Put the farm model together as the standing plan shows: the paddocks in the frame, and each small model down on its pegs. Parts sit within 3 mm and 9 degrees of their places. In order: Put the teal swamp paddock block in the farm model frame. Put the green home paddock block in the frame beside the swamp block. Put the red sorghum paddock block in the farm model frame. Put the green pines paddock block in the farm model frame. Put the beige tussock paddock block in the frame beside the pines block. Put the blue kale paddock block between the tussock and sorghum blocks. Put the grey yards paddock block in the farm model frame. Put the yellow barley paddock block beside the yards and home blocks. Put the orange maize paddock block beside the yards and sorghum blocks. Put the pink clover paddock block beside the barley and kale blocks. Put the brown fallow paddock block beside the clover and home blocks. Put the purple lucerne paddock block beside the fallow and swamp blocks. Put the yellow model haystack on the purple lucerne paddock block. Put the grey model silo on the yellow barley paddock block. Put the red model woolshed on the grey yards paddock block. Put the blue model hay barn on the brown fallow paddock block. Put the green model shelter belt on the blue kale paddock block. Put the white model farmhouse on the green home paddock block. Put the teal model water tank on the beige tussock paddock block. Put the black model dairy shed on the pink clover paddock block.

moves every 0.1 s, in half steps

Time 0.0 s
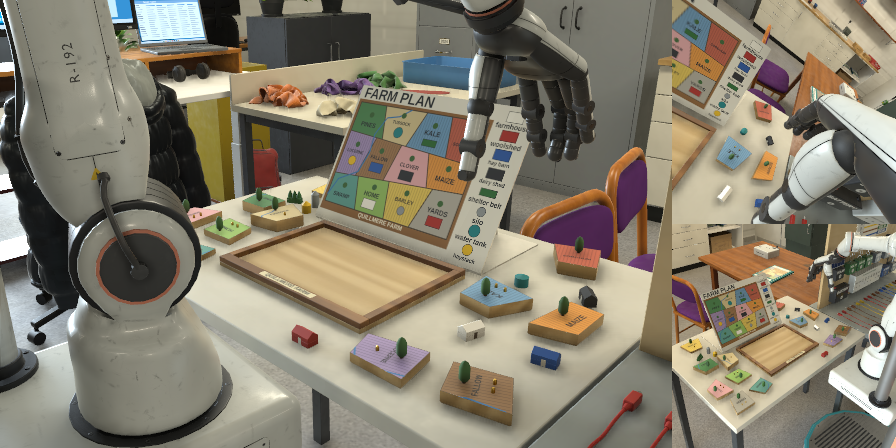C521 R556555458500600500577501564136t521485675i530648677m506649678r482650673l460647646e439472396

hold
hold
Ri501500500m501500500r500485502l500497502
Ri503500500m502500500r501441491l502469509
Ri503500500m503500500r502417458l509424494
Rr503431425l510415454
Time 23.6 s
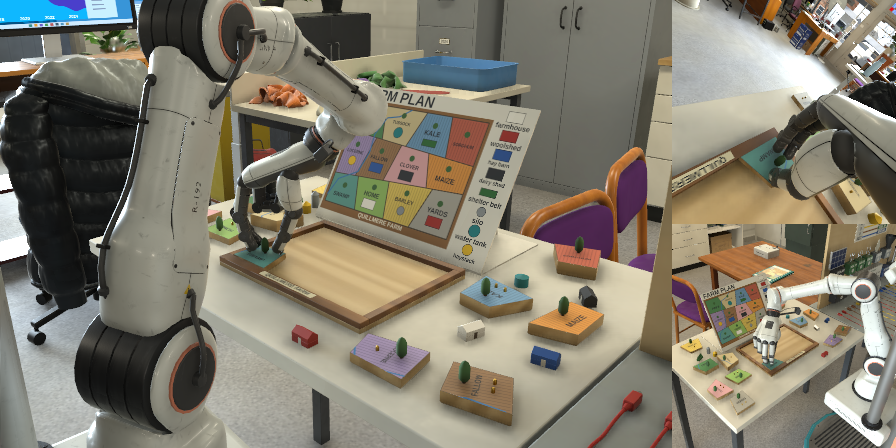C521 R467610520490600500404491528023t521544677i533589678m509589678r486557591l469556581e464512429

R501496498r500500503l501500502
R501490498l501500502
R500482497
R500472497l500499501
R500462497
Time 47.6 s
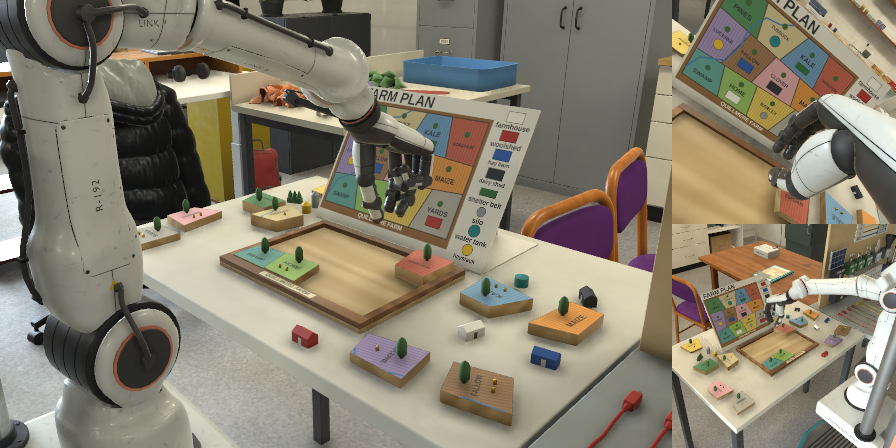C521 R518593521504600506570493571023t521544677i534588678m509589678r486557594l470556584e434506411

B492561512
B491562513
B491561512
B492557511
B494551511
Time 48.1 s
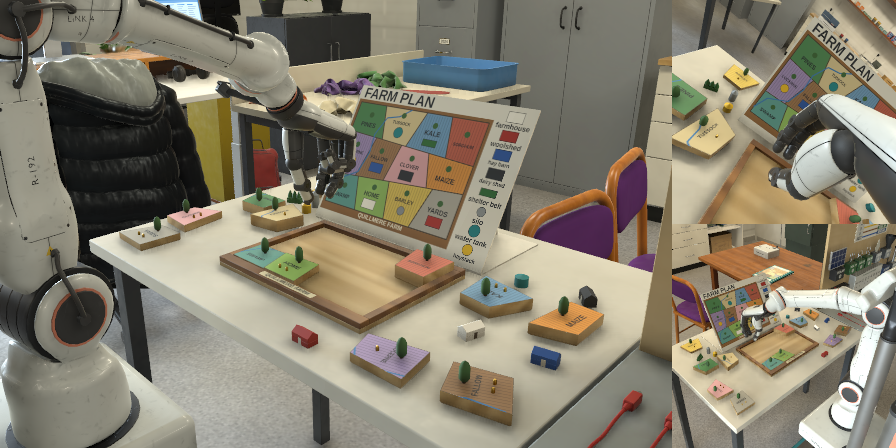C521 R487593547504600505567493574023t521544677i534588678m509589678r486557594l470556584e409506433

B495543509
B496532506
B497521504
hold
hold
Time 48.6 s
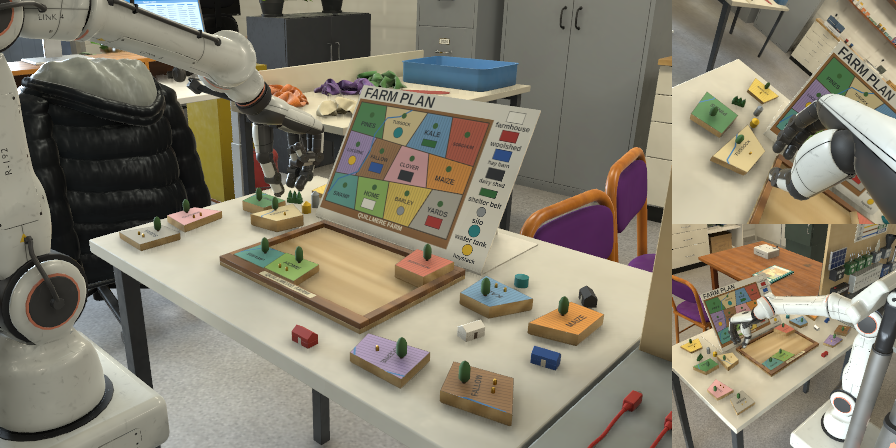C521 R475593556504600505566493575023t521544677i534588678m509589678r486557594l470556584e396506443

hold
hold
hold
R494500508500512500500
R489500517500526500500
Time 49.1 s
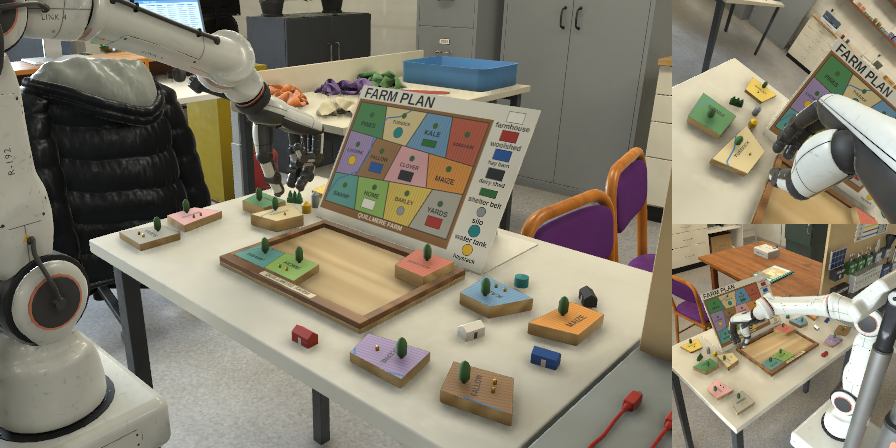C521 R474594557504600505570493571023t521544677i534588678m509589678r486557594l470556584e397506443

R483498525500534500500
R481498530500538500500
R483498534499542499500
R480500537499546499500
R478498538500548497500
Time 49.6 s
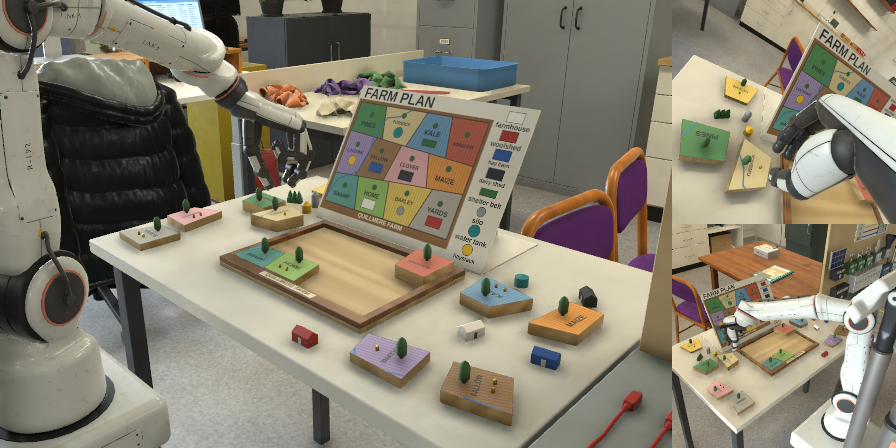C521 R469593566506600504592493538023t521544677i534588678m509589678r486557594l470556584e401506451

R477498539499548499500
R477500539497548500500
R478502538497548500500
R478500538497548500500
R478500538497546500500
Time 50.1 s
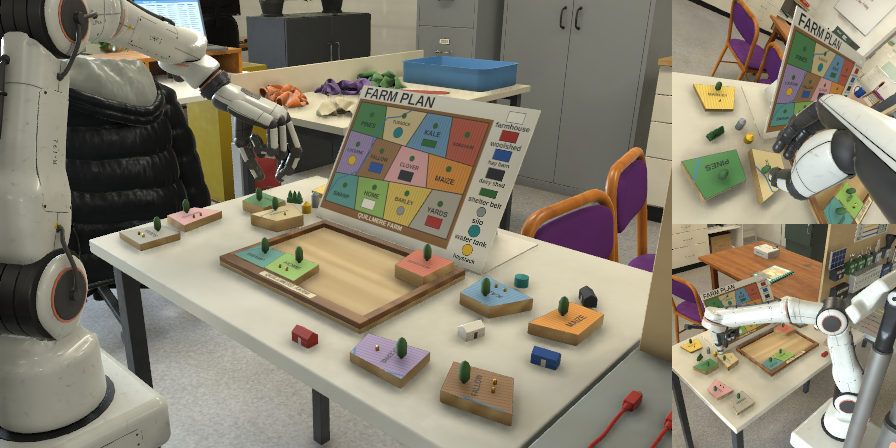C521 R464593577509600500599491492023t521544677i534588678m509589678r486557594l470556584e404511472

R480500539497548500500
R480500539497548500500
R478502538499548501500
R478504538499548501500
R480510537499544501500
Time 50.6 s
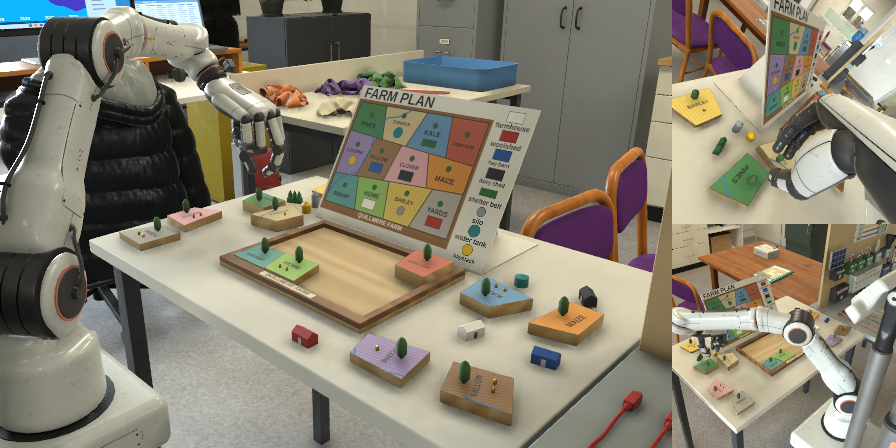C521 R458593588509600496585490449023t521544677i534588678m509589678r486557594l470556584e407524498

R483518531499540501500
R487524521499530501500
R493530513499516501500
R497522503500506503500
R499510499500502503500
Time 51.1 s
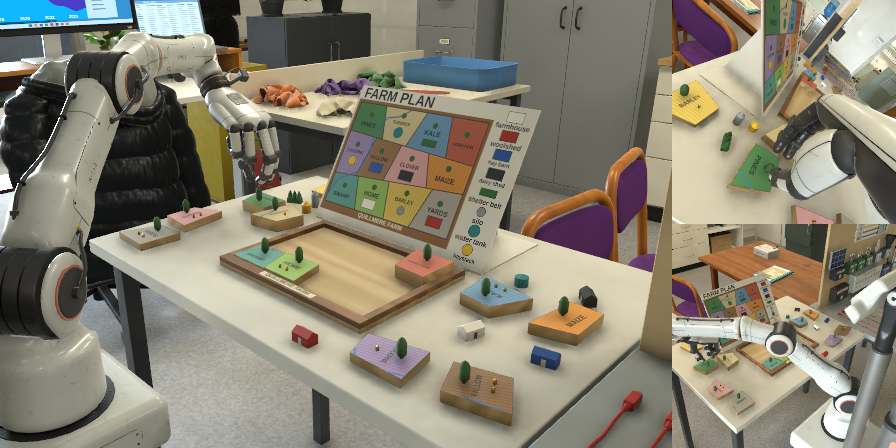C521 R456599592508600494574490433023t521544677i534588678m509589678r486557594l470556584e408538512

R500498497
hold
hold
R500512497
R501532499
R501542499
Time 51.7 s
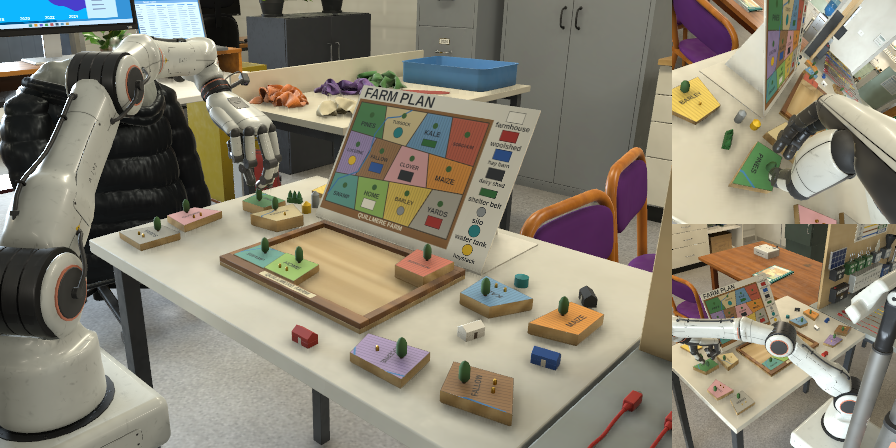C521 R456603592507600494574490433023t521544677i534588678m509589678r486557594l470556584e409538512

R500538497
R500522497
R499506499
hold
hold
Rt500501500m500499500
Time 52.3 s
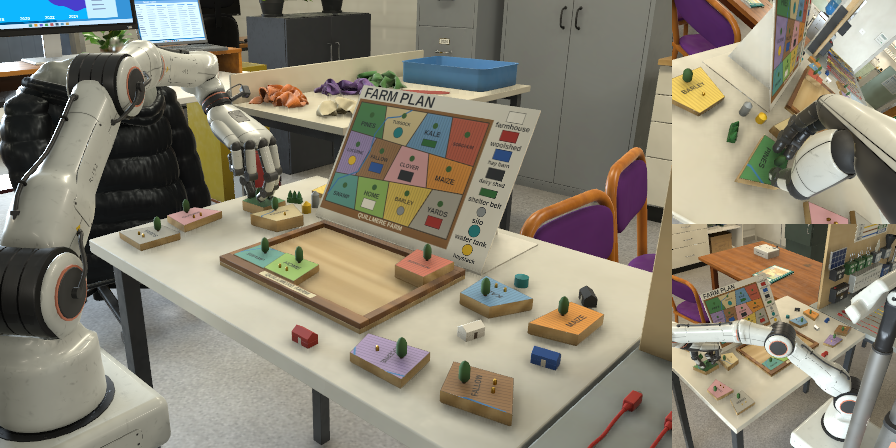C521 R456609593507600494574490433022t521545677i534588678m509589678r486557594l470556584e409539513

Rt500505500i500495500m500494500
hold
Rt500505500i500495500m500494500
Rt500505500i500495500m500494500
Rt500504500i500495500m500494500
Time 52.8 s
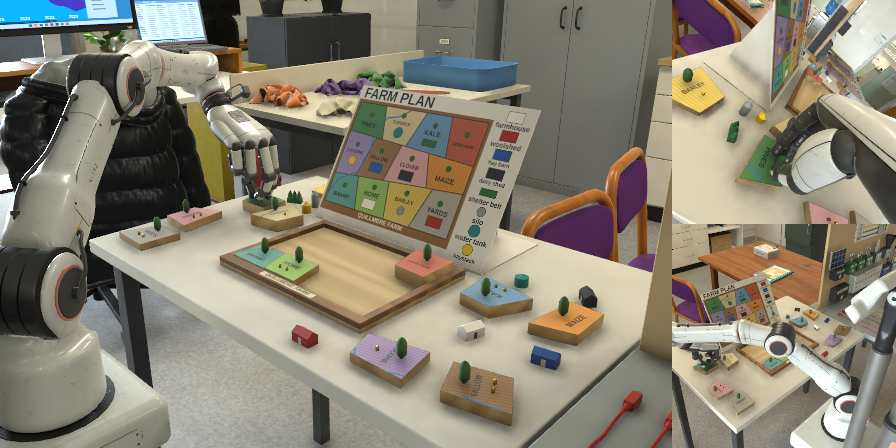C521 R456609593507600494574490433007t522552677i534581678m509580679r486557594l470556584e409539513

Rt500505500i500495500m500494500
Rt500500499m500499499
Rt500504498i499498499m500498498r500500499
R500500497t500508497i499497498m500496497r500500496l500500497
Rt501512497i499497498m499495498l501501496
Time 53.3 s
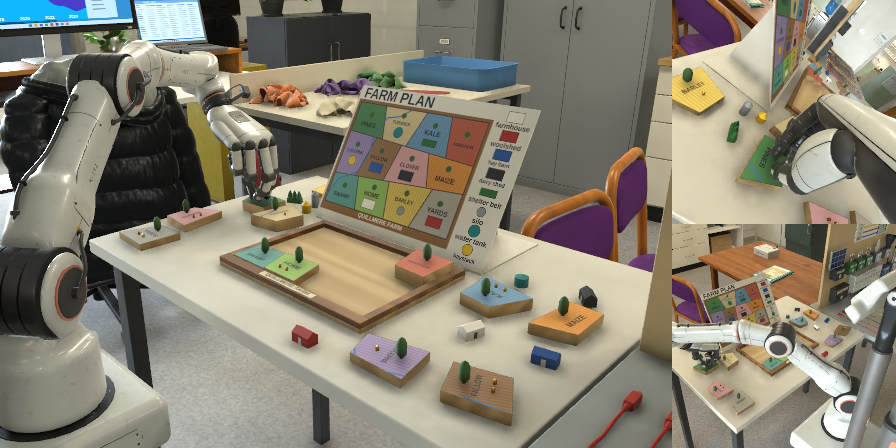C521 R456609593507600494574490433004t521553676i534579678m509578678r486557592l469556582e409539513

R500480497t501508498i500498499m500497499r500500496
R500456497i499497499r500500496l501501496
R504434493500492500500i499495499m500497499r500500496
R509426486500478500500r500501496l501501497
R516436479501466499500t500507498i499495498r500501496l500501497
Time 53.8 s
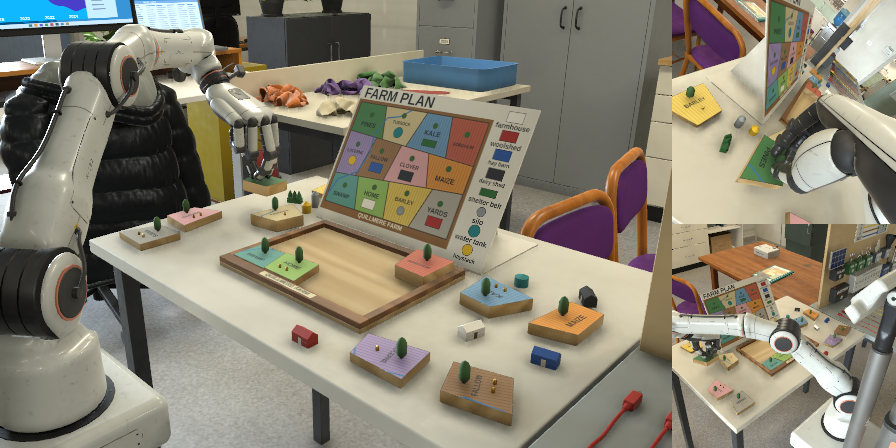C521 R457595591508600495581490442003t522554676i534579678m509577678r486557586l470558577e408534509

R519458473501458499500t500509497i499495498m500496498r500501496l500501497
R520480472500452500500r500501496l500501497
R520488472501450501500i499495498l500501497
R520494472503450500500r499502498
R520496472504452499500
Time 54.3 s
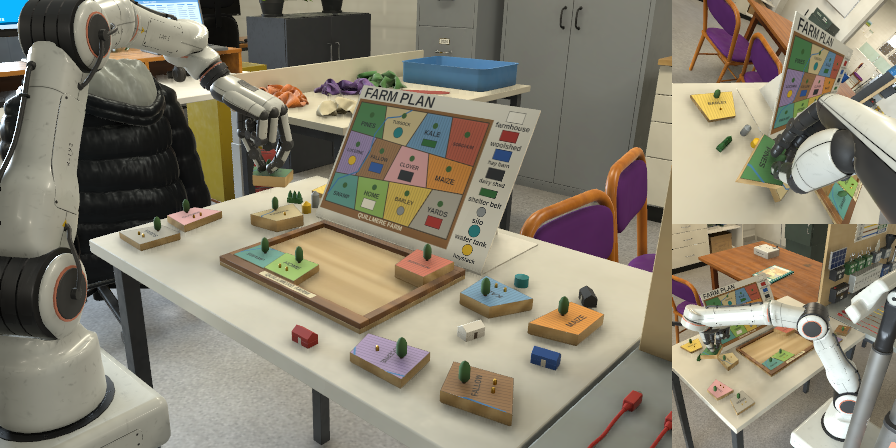C521 R463591585509600498598491484002t522554676i534579678m509577678r486559581l469559573e406517487

R522498471501452499500
R520498469501452499500r500502499
R520498469503452500500
R522496471503450500500
R522496471503450500500
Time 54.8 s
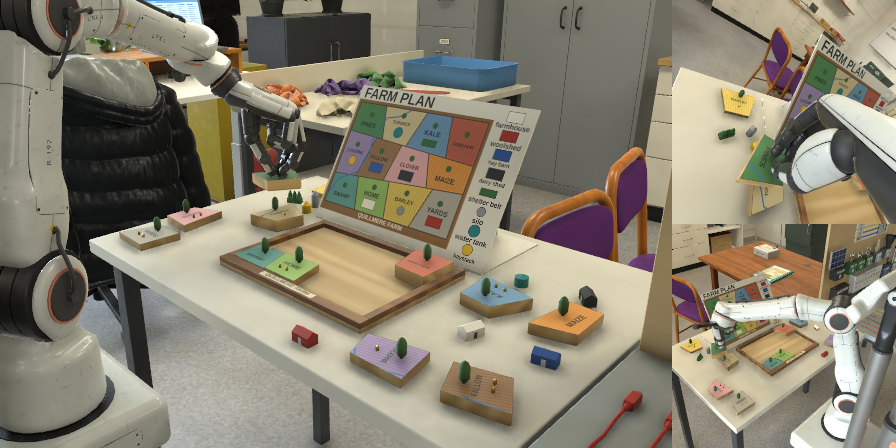C521 R469591578508600502595492531002t522554676i534579678m509577678r486561580l469559572e404509466

R522498471503452500500
R522498471503452500500
R523498472503452500500
R521496473503454500500
R519496476503462500500
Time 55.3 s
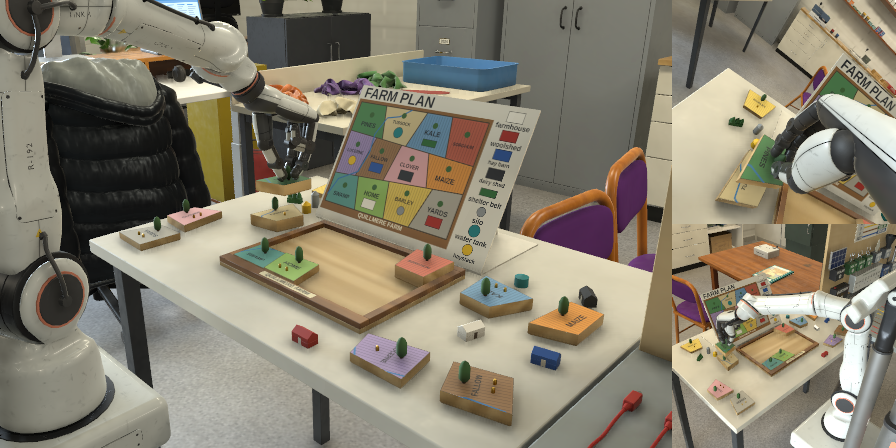C521 R474591571506600505572492569002t522554676i534579678m509577678r486561580l469559572e402506452

R519498479503464500500
R517498480503466500500
R517498480501468501500
R517498480501468501500
R517498480501466501500
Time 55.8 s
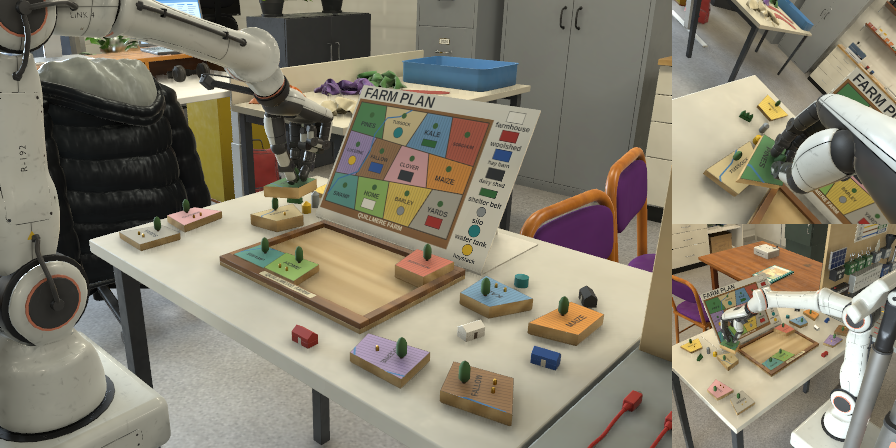C521 R479591566504600507546492588002t522554676i534579678m509577678r486561580l469559572e402506450

R517498480501466501500
R519498479501464501500
R521498476501460501500
R523498475501454501500
R524498476500452503500
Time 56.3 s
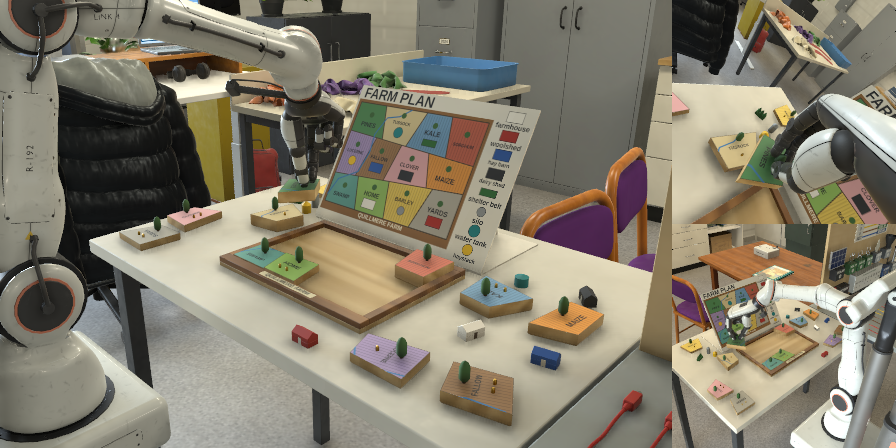C521 R484591560502600509508491599002t522554676i534579678m509577678r486561580l469559572e408507453

R524500476500452503500
R524500473500452503500
R524500473499450501500
R524502473499450501500
R524506473497452503500
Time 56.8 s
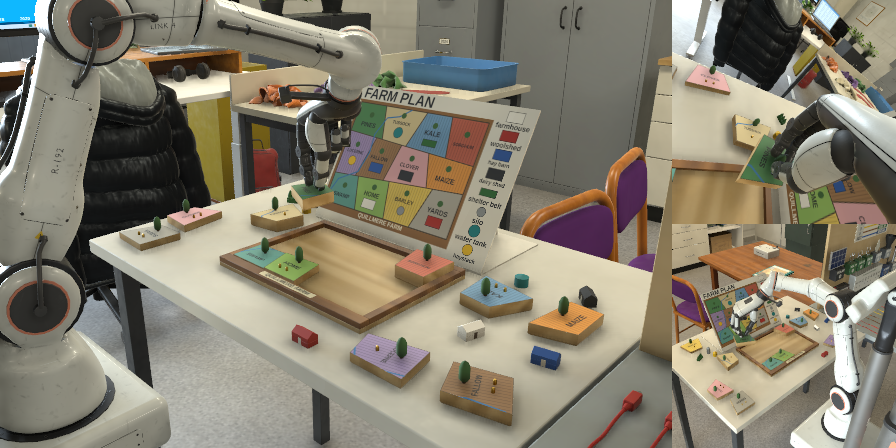C521 R490591553498600509463491592002t522554676i534579678m509577678r486561580l469559572e423511461

R524510473497452503500i498494499
R523518475497452503500
R520532478497458503500
R516544482496466501500
R507544487496480501500
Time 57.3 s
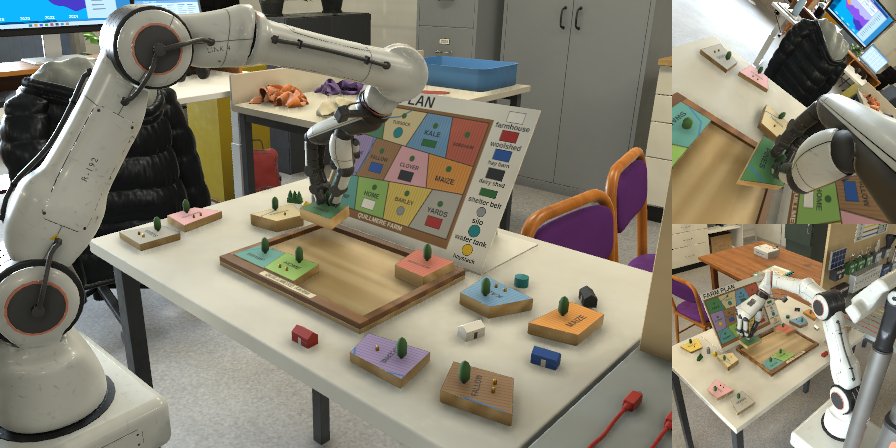C521 R496599548495600507430492571003t521554676i534579679m509577678r486561580l469559572e438519469

R501532493
R500518497497498500500
hold
hold
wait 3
R497498497
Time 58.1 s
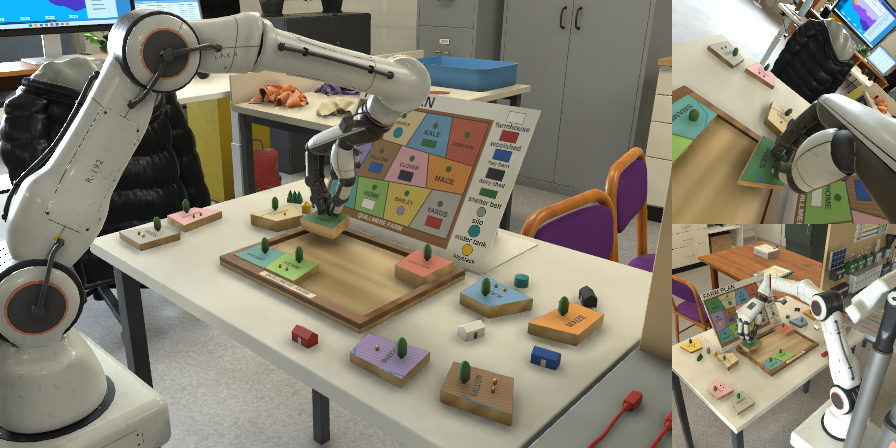C521 R496602547494600505429492570003t521554676i534579679m509577678r486561580l469559572e440521470

Ri499494497m500497499
hold
hold
R501504499499506507500
R503508500498510513500
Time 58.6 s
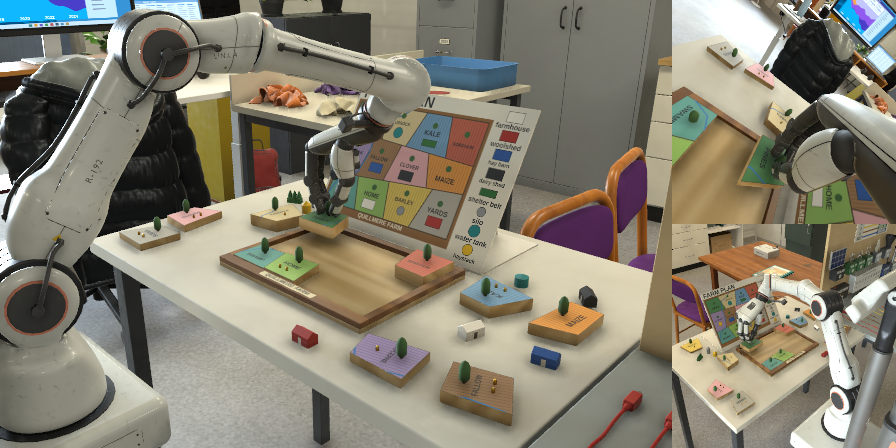C521 R496603547493600505431491572002t521554676i534578678m509577678r486561580l469559572e441521470

R504510501498506510500
R500508500
R497508500
R499508501
R500508503
